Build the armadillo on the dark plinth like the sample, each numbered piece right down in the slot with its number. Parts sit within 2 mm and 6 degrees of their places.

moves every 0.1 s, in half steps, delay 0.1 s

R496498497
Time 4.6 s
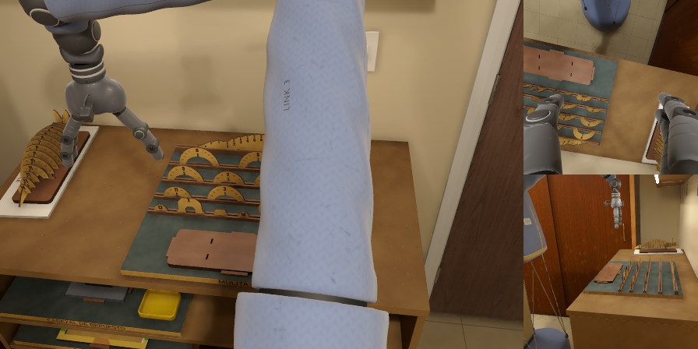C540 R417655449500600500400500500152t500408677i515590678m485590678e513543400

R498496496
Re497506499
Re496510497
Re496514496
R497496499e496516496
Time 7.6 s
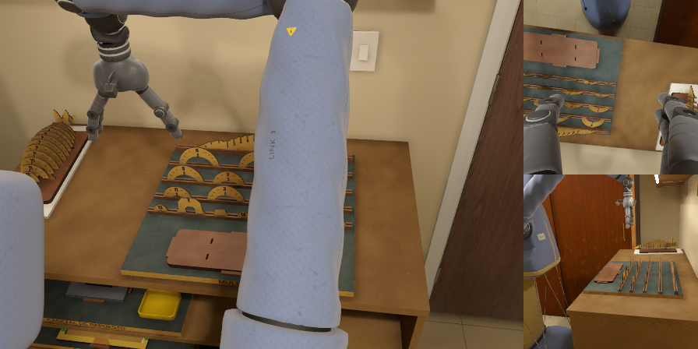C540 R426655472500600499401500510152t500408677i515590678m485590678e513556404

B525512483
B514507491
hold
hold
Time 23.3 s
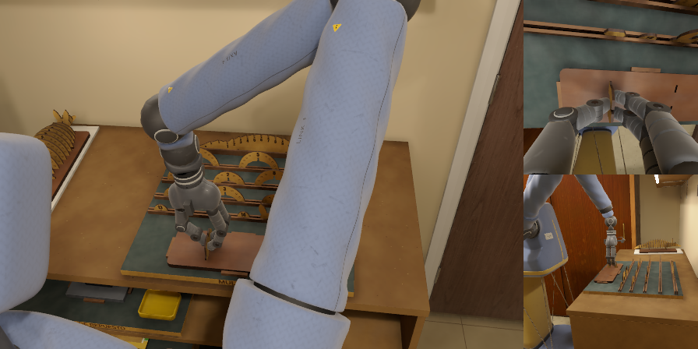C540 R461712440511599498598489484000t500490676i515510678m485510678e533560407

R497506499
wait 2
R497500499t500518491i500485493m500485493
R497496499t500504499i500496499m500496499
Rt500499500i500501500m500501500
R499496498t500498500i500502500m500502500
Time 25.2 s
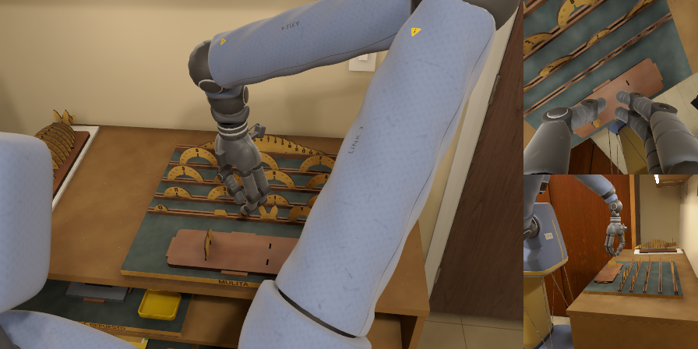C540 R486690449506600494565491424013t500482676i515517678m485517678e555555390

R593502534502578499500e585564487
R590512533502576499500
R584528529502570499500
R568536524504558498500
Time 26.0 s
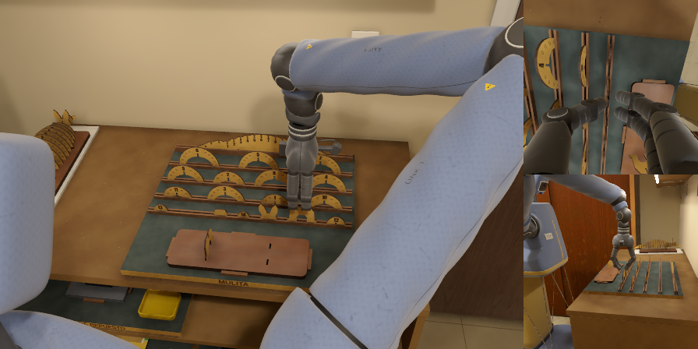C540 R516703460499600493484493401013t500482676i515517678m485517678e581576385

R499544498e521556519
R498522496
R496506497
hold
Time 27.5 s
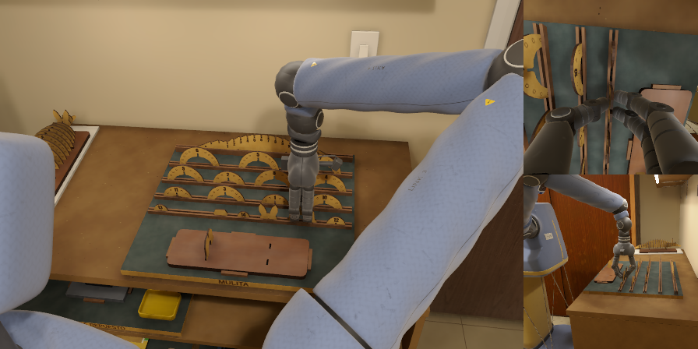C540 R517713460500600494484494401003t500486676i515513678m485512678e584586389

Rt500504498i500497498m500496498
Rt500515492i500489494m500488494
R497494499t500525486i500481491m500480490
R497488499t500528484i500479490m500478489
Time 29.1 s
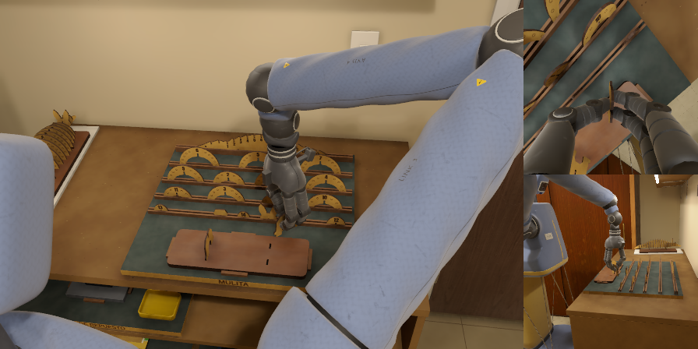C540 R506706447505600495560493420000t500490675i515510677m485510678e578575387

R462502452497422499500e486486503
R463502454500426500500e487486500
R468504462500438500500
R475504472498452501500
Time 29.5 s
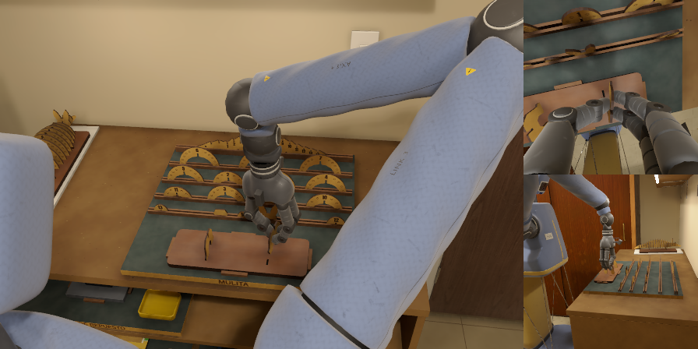C540 R498707438508600498593492465000t500490675i515510677m485510678e574571388

R484506481498470501500
R493504490500486500500
R496502496
hold
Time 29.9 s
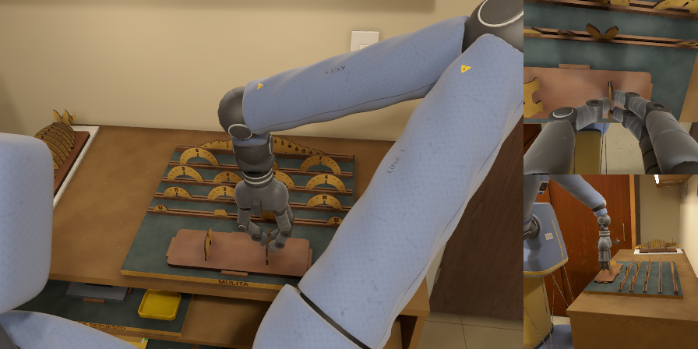C540 R496708435508600499598492484000t500490675i515510677m485510678e572570389

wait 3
Rm500477488
hold
hold
R497500499498498501500
R497504499496498502500
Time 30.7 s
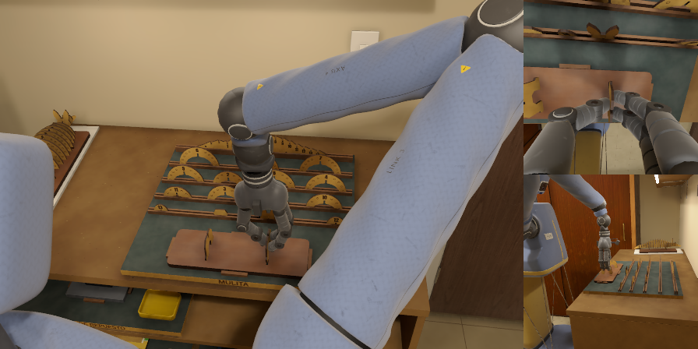C540 R495708435508600499598492483000t500489675i515510677m485509677e572570389

R496504497496498502500
R496502497e512518505
R497502499e517526507
R497502499e519530506
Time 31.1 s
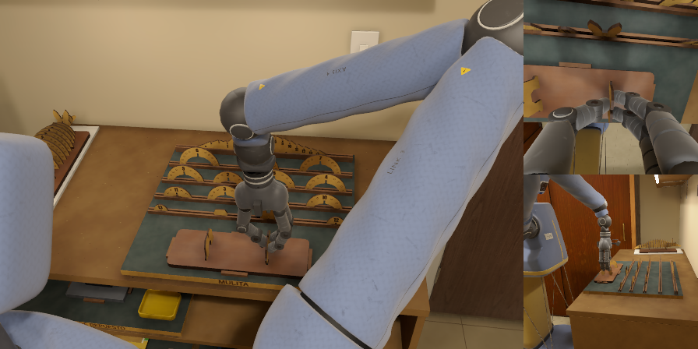C540 R495709435507600497599493485000t500489675i515510677m485509677e573572390

R499500498e515524504
R499500498
R501500497
R504500498
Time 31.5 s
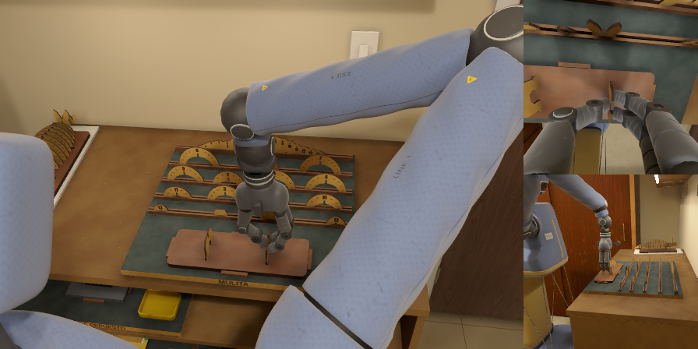C540 R495710435507600497599493485000t500490675i515510677m485509677e576576391

R505500497
R505500497
R504500498
R501500497
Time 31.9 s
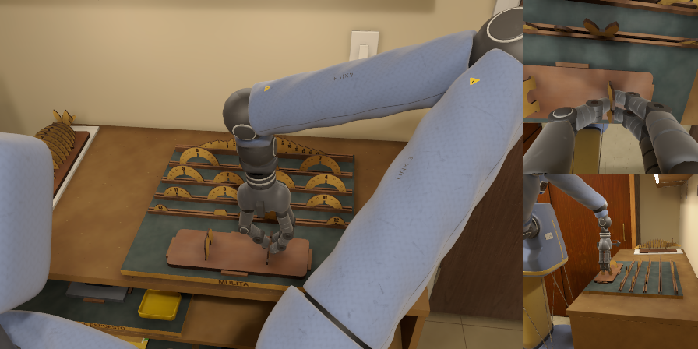C540 R496710435507600497599493485000t500490675i515510677m485509678e577576390

hold
R495500498
R493500499
R491500500
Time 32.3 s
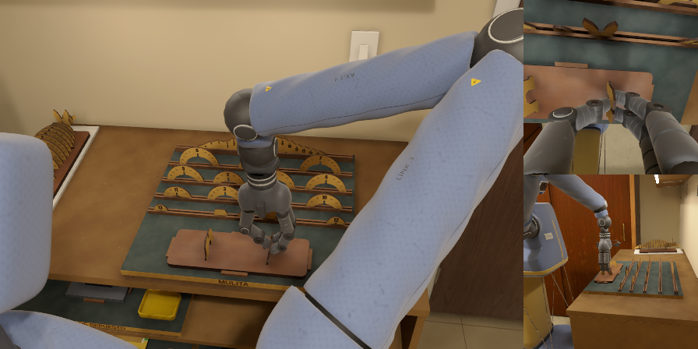C540 R496710435507600497599493485000t500490675i515510677m485510678e577577390

R491502500
R495504498
R496504497
R497506499
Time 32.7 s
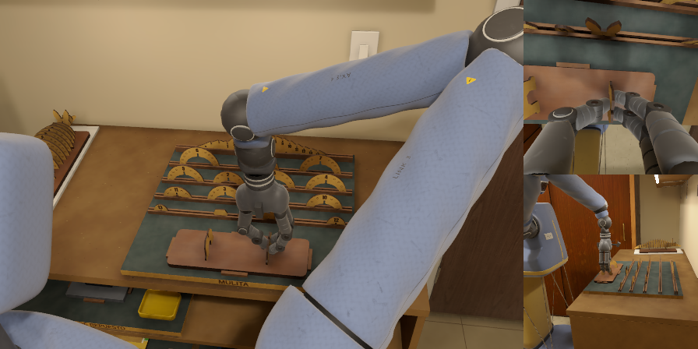C540 R496711435507600497599492485000t500490675i515510677m485510678e576577391

R497508499
R496508497
R496506497
R497506499
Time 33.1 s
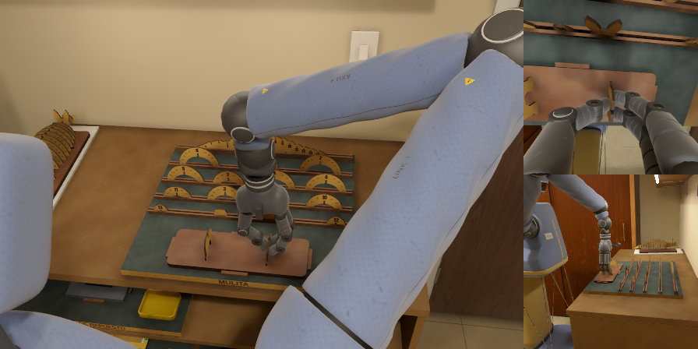C540 R496712435507600497599492485000t500490675i515510677m485510678e576578392

R497506499
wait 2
R496500497t500513494i500489496m500488495
R496496497t500500501i500499500m500499500
Rt500499500i500501500m500501500
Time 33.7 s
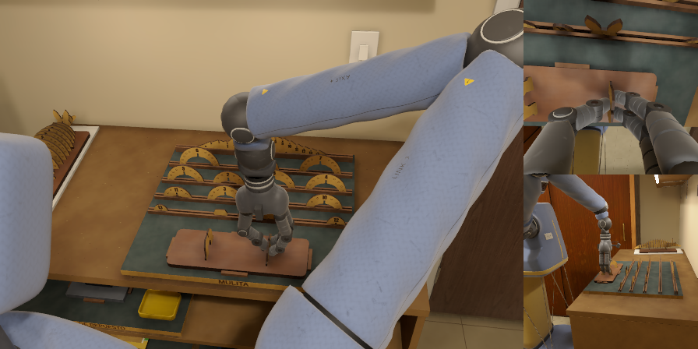C540 R496712435507600497599492485000t500490675i515510677m485510678e576578392

R498496496t500498500i500503500m500502500
R498486496t500497499i500503499m500503499
R497472499t500497499i500503499m500503499
R496446506502504499500i500503500m500503500e500474478
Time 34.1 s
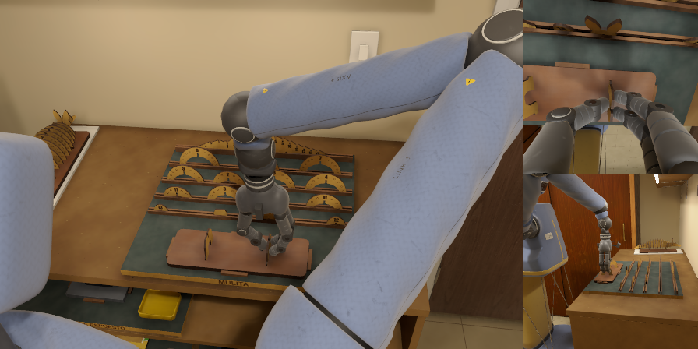C540 R496711435507600497599493485004t500486676i515513677m485512678e576577391

R496424515502508499500t500498501i500503501m500504501e497462472
R496420533500518500500t500498501e490466480
R496432558500528500500t500497501i500502501
R496450587500540500500
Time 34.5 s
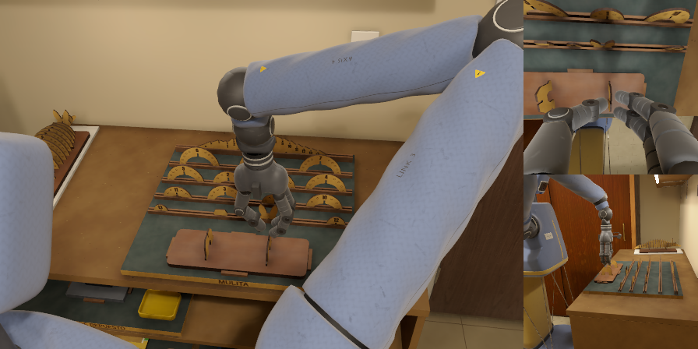C540 R495698439507600498597493478010t500483676i515516678m485516678e575570387

R496464607499552498500
R494478622499558498500e449508555
R491488630502562499500e445516561
R491500630504564498500e445528565
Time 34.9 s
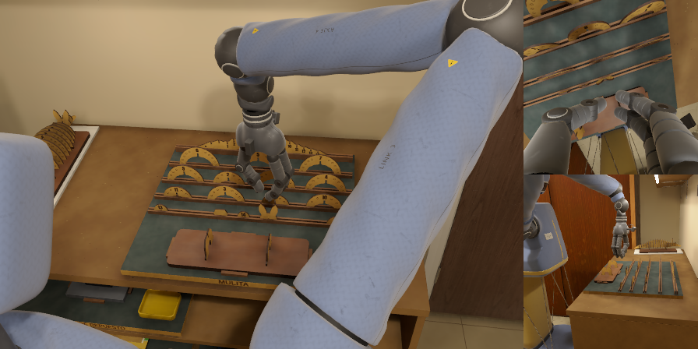C540 R495690461506600494583492445013t500481676i515517678m485517678e566569394

R496508630504564498500e441538570
R497514631504564498500e437544572
R495518632504564498500e423534570
R494520631504564498500e411530569
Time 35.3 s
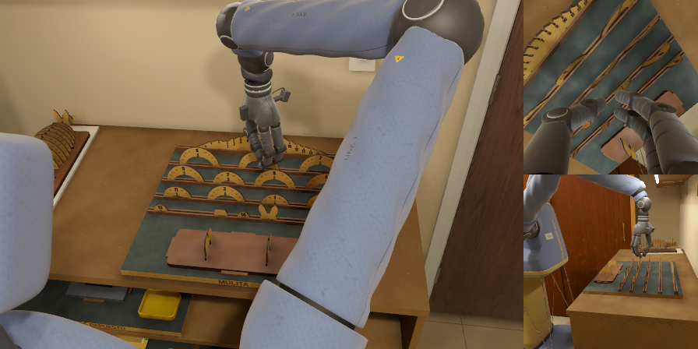C540 R494691490503600492548492413013t500481676i515517678m485517678e553576409

R493518629504562498500e411544569
R496516616504556498500
R498516599504548498500
R496514573504536498500
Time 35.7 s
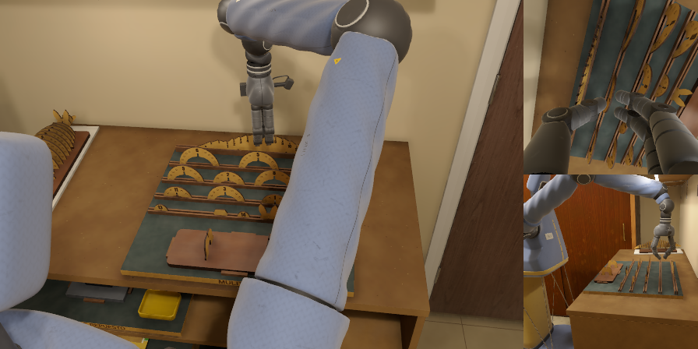C540 R493695517500600491505491400013t500481676i515517678m485517678e534584423

R497514548504524498500
R497522526504514498500
R498536510
R498550501
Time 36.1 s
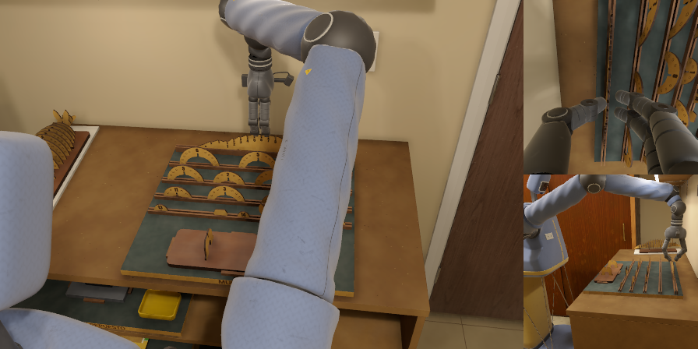C540 R493699529499600492485492401013t500481676i515517678m485517678e525592430

R499556498502500499500
R498544496
R496522497
R496506497
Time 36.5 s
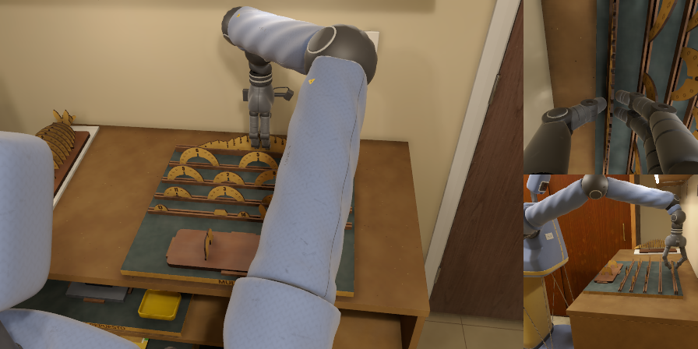C540 R493710530500600493484493402013t500481676i515517678m485517678e527599432

hold
hold
hold
hold
hold
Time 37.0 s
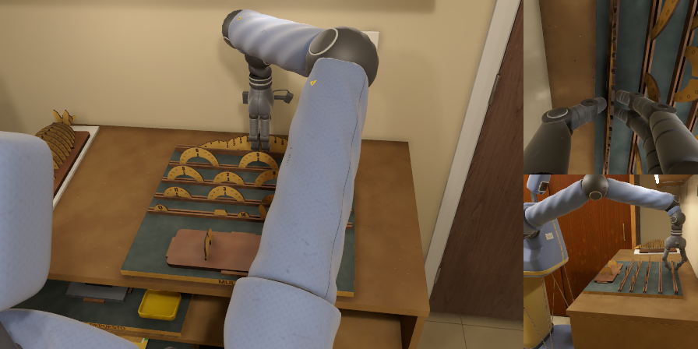C540 R493711530500600493484493401013t500481676i515517678m485517678e528599432

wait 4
R499496498
hold
hold
hold
R495496498t500504500i500495500m500495500
hold
R495496498t500504501i500495500m500494500
Rt500504501i500494500m500494500
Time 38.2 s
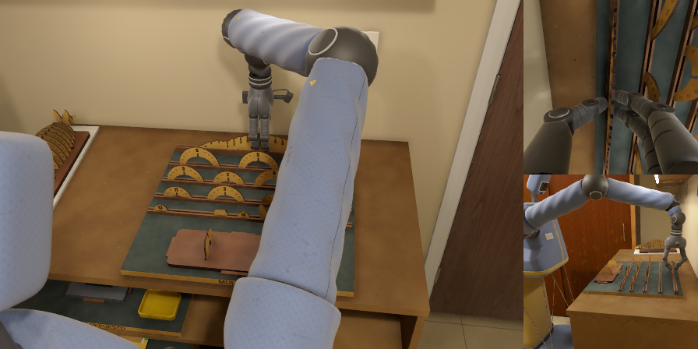C540 R493711530500600493484493401007t500484676i515514678m485514678e527599432

R496498497t500505500i500495500m500494500
Rt500501499i500498499m500499499
Rt500512494i500492496m500491496
R499496498t500522488i500484492m500483491
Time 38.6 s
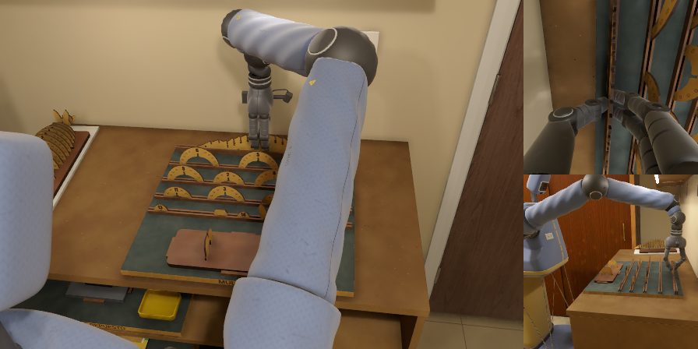C540 R493711530500600493484493401001t500486677i515510679m485510679e527599432

R499488498t500530483i500478489m500477488
R496478497t500528484
R496468497
R496462497
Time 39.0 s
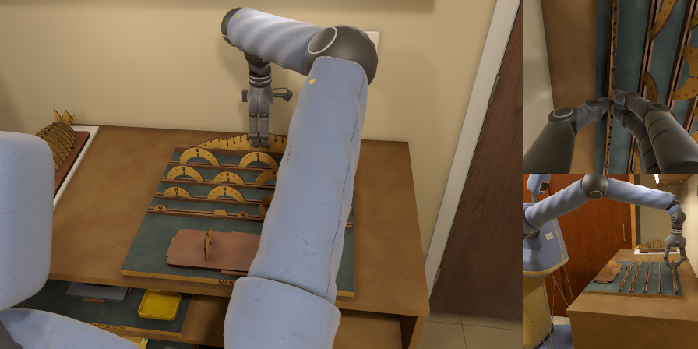C540 R493709530500600493484493401000t500489676i515509678m485509678e527598431

R498456496502500499500i500478489
R498452492504500498500
R496450478508500498500
R492452457513500498500e554458464
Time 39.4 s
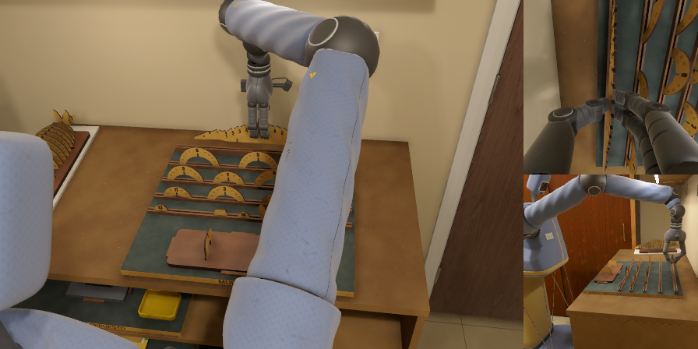C540 R492701529500600495484495401000t500489675i515509678m485509678e527593429

R489454429514500497500
R484460405514500497500
R478470386511500499500
R478478375e575476444
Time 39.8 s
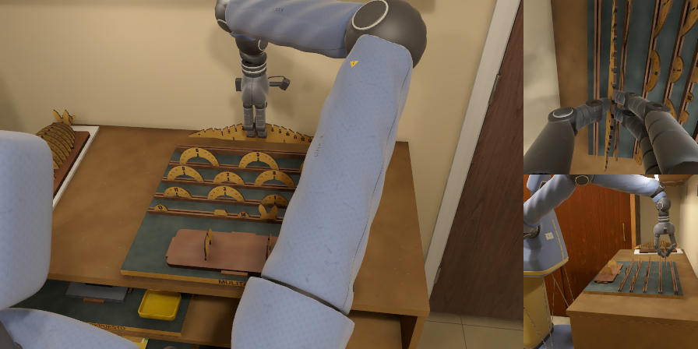C540 R491692516503600505484506401000t500489675i515509678m485509678e544583418

R478486366498500501500e562480449
R477492364494500501500e551482454
R477498364490500503500e533466454
R478504366487500502500e529468459
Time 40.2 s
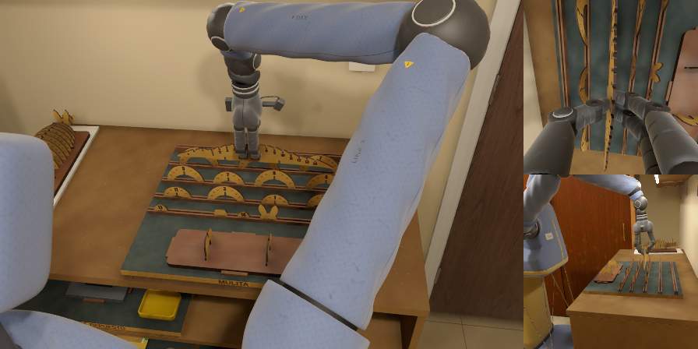C540 R486689488503600507484508402000t500489675i515509678m485509678e559577406

R477508364487500502500e532490466
R478512366487500502500e536504473
R480512376487500502500t500526486m500477488e532508479
R480514389487500502500e527510487
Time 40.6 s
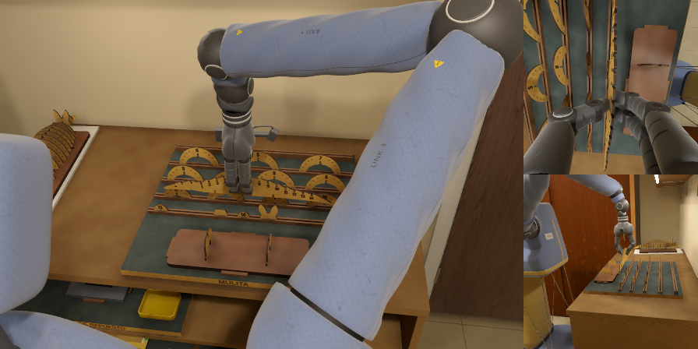C540 R482691459501600501484502401000t500489675i515509678m485509678e566572397

R483514412487500502500e519512493
R488512437487500502500e514512497
R493510463
R496506482
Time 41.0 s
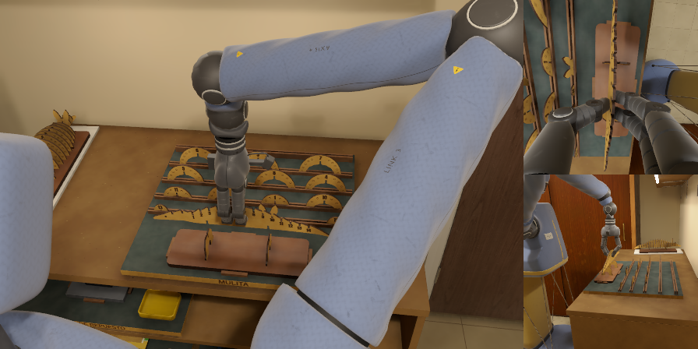C540 R479694440500600495484495401000t500489675i515509678m485509678e570573394

R496502493
hold
R497498499498500501500
hold
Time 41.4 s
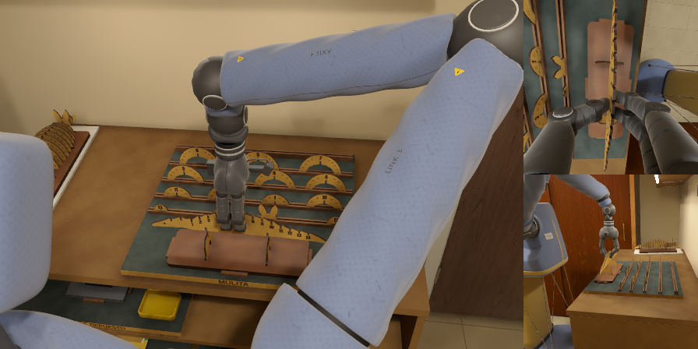C540 R478695437500600493484493402000t500489675i515509678m485509678e570574394

hold
hold
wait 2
R499496498497500499500
R499498498496500500500
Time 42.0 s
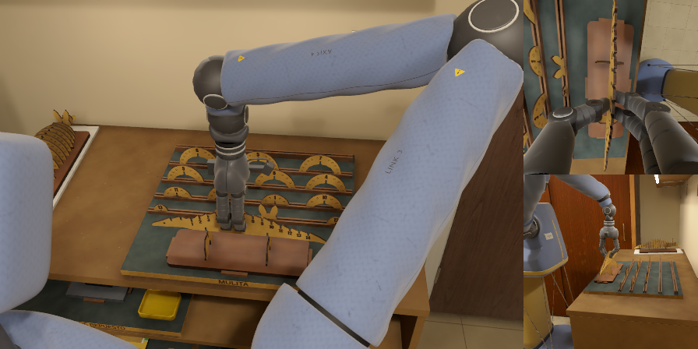C540 R478695437500600492484492402000t500489675i515509678m485509678e570574394

R500498500494500501500
R500502500
R499504498498500501500
R498506496
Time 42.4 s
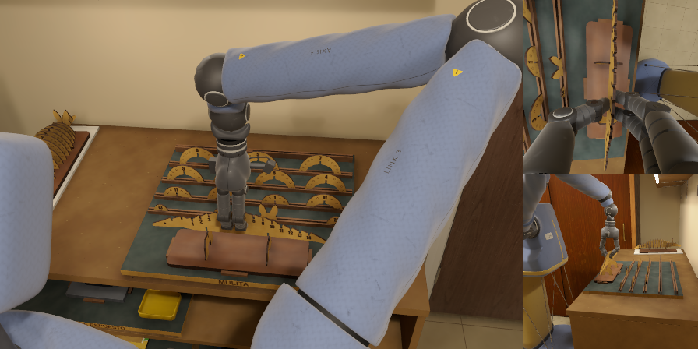C540 R479695438499599489484489402000t500489675i515509678m485509678e570575395

R498508496
R497510499t500525486i500477488
R497510499
R497508499
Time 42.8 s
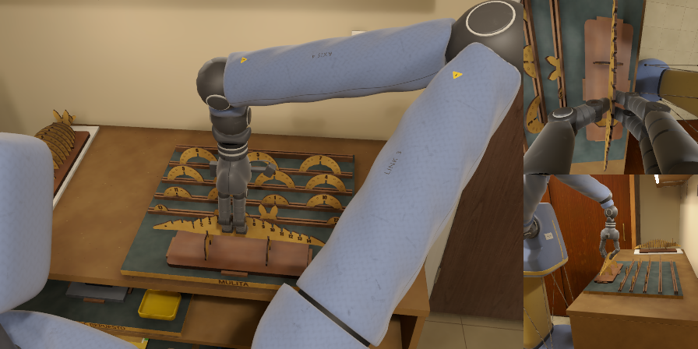C540 R479698437499599488484488402000t500489675i515509678m485509678e570576396

R497508499
R497508499
R497514499
R497516499
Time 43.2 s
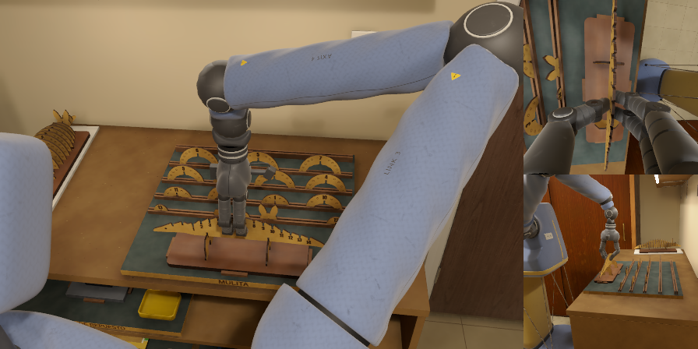C540 R479699437499599488484488402000t500489675i515509677m485509678e570578397

R497516499
R496516497
R496516497
R497518499e500508504
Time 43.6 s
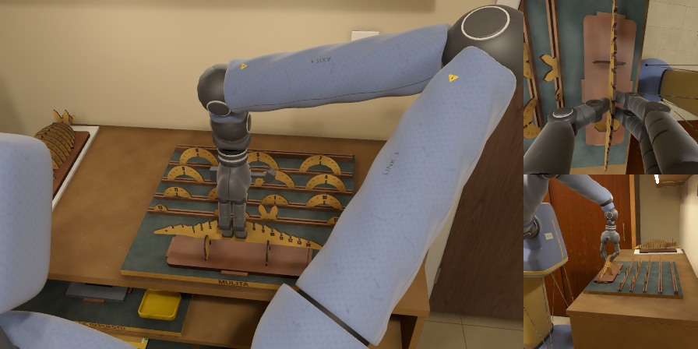C540 R479702437499599488484488402000t500490675i515509677m485509678e570579398

R497512499
R496506497
hold
R497508499
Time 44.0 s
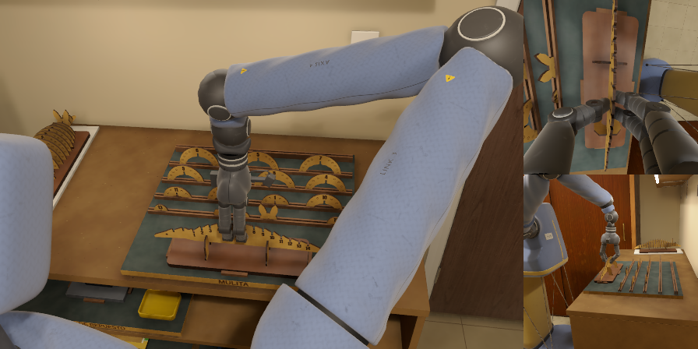C540 R478704437499599488484488402000t500490675i515509677m485509678e570580399

hold
Rt500524487m500476487
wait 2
R497502499t500517492i500483492m500483492
R497496499t500505498i500495498m500495498
R497496499t500499500i500501500m500501500
R496494497t500498500i500502500m500502500
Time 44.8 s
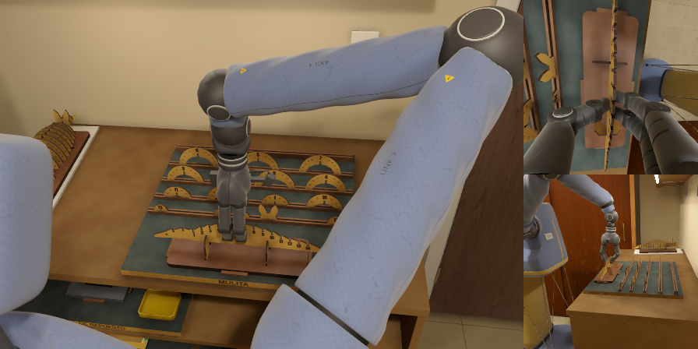C540 R478704438499599488484488402000t500489675i515510678m485510678e570580399

R498486496t500497500i500502500m500502500
R498472496i500502500m500502500
R497458499
R497448499t500499500i500503500m500502500
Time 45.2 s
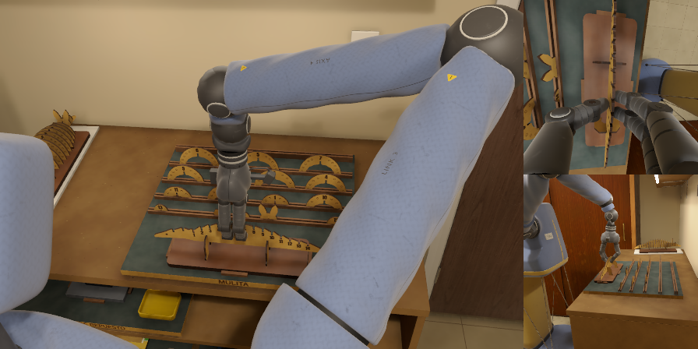C540 R479701438499599488484488402004t500486676i515513678m485513678e570578397

R496448502t500498501m500502500e497472481
R492458511502500499500m500502500
R478480545508500498500t500498501
R462504581514500497500i500501500
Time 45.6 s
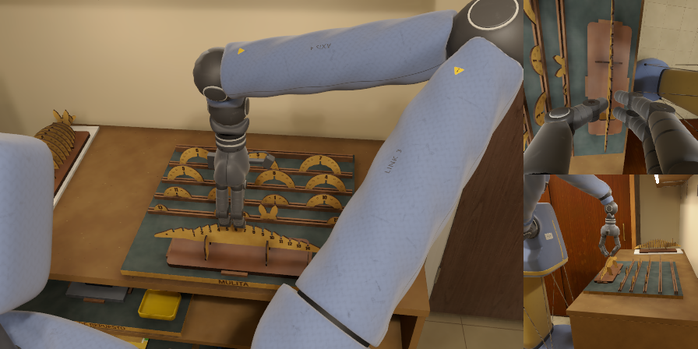C540 R478691439499599489484489402008t500484676i515515678m485515678e569572394

R453532606518500496500e437512561
R450552610520500495500t500499500e432522565
R459570588518500496500e448538562
R473576558514500497500e469546549
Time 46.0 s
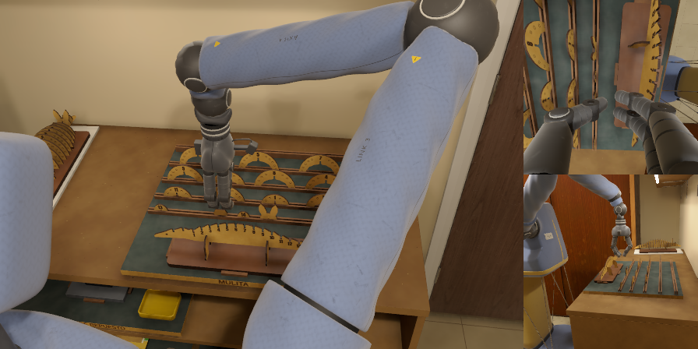C540 R469697460502600500484500401010t500483677i515516678m485516678e556574406

R489572528e489548537
R495562507e499540525
R497542499
R496522497503500501500
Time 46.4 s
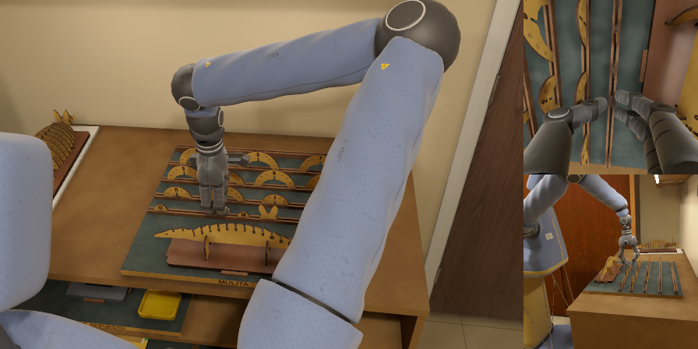C540 R466713468503600505484506401011t500483677i515516678m485516678e551583414

R496508497
hold
hold
R499498498
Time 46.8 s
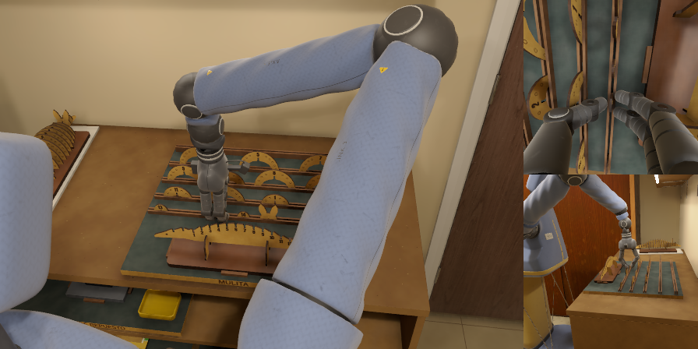C540 R466716468502600506484507401011t500483677i515516678m485516678e551585415

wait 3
R499500498t500505500i500495500m500495500
hold
Rt500505500i500495500m500495500
Rt500505500i500495500m500495500
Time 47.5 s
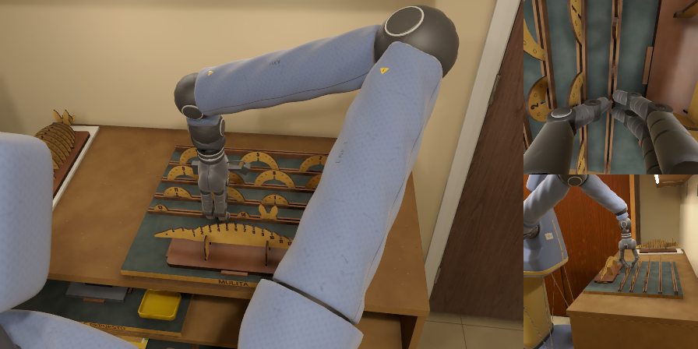C540 R466717468502600506484507401003t500487677i515512678m485512678e551585415

Rt500501500i500499500m500499500
Rt500511495i500492496m500491496
Rt500521488i500483491m500483491
Rt500529483i500477488m500477488
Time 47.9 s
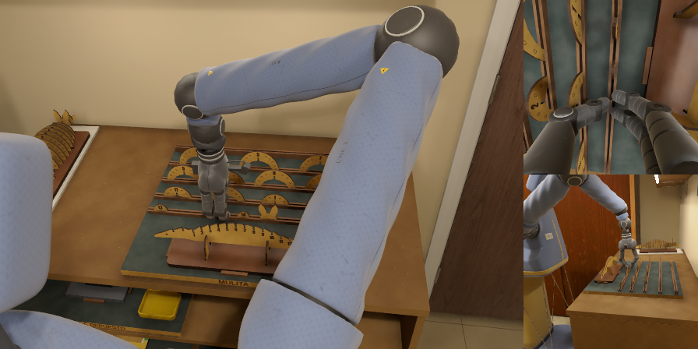C540 R466716468502600506484507401000t500489676i515511678m485511678e552585415

R497486499t500527484i500478489m500477488
R497474499i500477489
R496464497502498499500m500477488
R493462495502492499500t500526485
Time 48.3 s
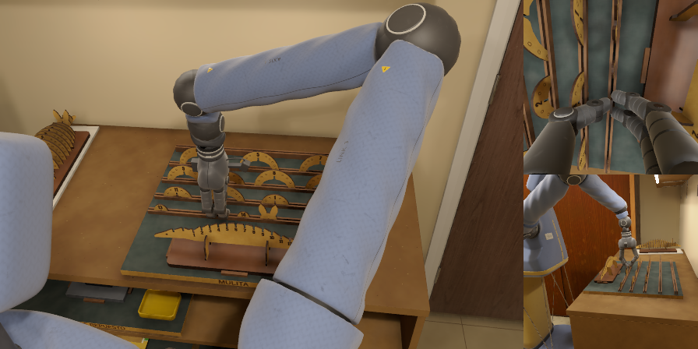C540 R466714468502600506484507401000t500490675i515510678m485510678e552584414

R484462486499478498500
R477462476496462497500e482468491
R468462467493444495500
R458462461493430495500
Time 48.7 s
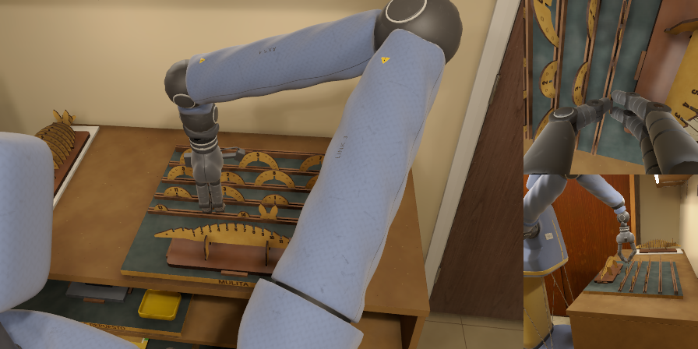C540 R463706464503600505506505400000t500490675i515510678m485510678e550578412

R453466456493422495500
R455468455493422495500e461462493
R453474454493420495500e456460493
R453476454493420495500e455464496
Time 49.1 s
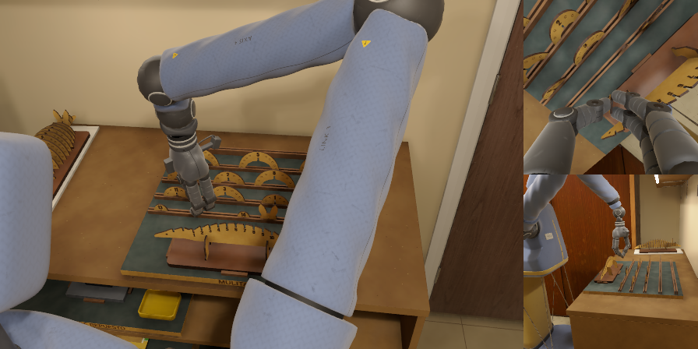C540 R454699455504600502559499419000t500490675i515510678m485510678e542569410

R455482455493422495500e456470497
R457488459494426496500e456474497
R462496465494438496500
R470498472494452496500
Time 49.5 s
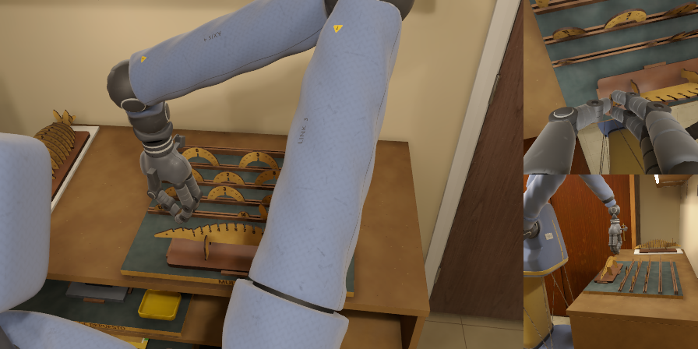C540 R444696446507600501593494465000t500490675i515510678m485510678e531561409

R482502482497472499500
R491504491498486501500
hold
hold
